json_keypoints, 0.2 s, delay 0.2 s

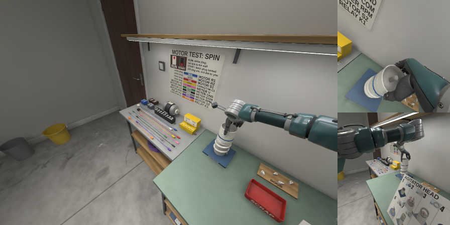R 640 -362 237, 0 -1 -100, 72 -69 0, 84, tips 15 2 125, 22 104 125, 4 98 125, -12 94 122, -27 96 106. Base. Head 0 35. Camera 144 -6 707, 82 0 -58, 0 -100 0
{"arm": {"points": [639.9, -361.0, 356.7, 602.3, -326.2, 236.4, 676.8, -398.3, 236.9], "thumb": [15.0, 2.3, 125.2], "index": [21.6, 103.5, 124.9], "middle": [4.1, 98.3, 125.5], "ring": [-12.3, 93.9, 121.9], "little": [-27.4, 96.3, 106.4]}, "base": [0.0, 0.0, 0.000], "head": [0.001, 0.611]}

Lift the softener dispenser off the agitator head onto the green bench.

{"arm": {"points": [639.1, -360.5, 372.8, 607.5, -331.1, 252.4, 671.0, -392.9, 253.2], "thumb": [20.1, 55.5, 114.2], "index": [20.0, 72.0, 128.5], "middle": [4.7, 79.8, 124.5], "ring": [-12.3, 88.3, 121.9], "little": [-27.3, 96.4, 106.5]}, "base": [0.1, 0.0, 0.000]}
